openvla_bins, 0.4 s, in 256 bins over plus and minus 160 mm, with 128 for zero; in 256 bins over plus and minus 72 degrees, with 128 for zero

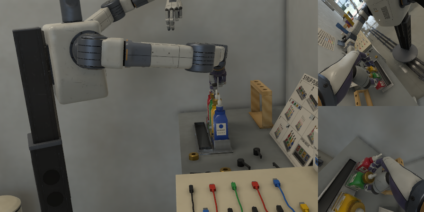R 250 -56 1651, 9 96 25, 6 -26 96, 47, tips 15 16 124, 24 78 126, 6 78 125, -10 40 66, -21 39 59. L 59 -368 1709, 9 96 26, 15 -27 95, 50, tips 15 -14 124, 24 -79 125, 6 -79 125, -10 -40 66, -22 -39 59. Base. Camera 587, -9 -96 -26

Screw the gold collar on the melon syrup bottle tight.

129 128 128 123 73 113 124 128 128 128 128 128 128 128 128 128 128 128 128 128 128 128 128 128 128 128 128 128 133 128 128 128 128 128 128 128 128 128 128 128 128 128 128 128 128 128 128
